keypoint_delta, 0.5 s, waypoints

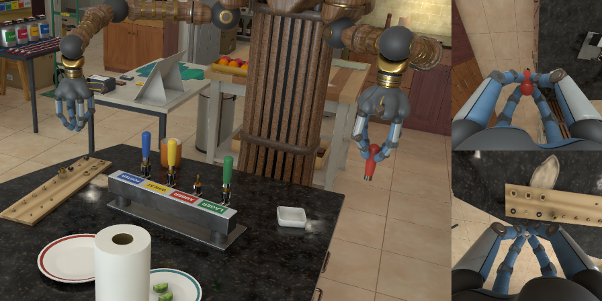R -482 687 1715, 1 100 1, -83 1 -56, 14, tips 0 -17 178, 17 0 179, 0 17 179, -16 0 179. L 423 500 1213, 0 100 0, -92 0 -38, 22, tips 0 21 178, 21 1 179, 0 -20 178, -21 0 178. Base. Camera 860, 3 40 92, 100 -8 0

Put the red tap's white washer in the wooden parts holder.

R501593501488501490511500507t500507496i487500493m501489494r513500493 L500500500514500505487500494t498487493i485499492m500520489r513500494 B500500500
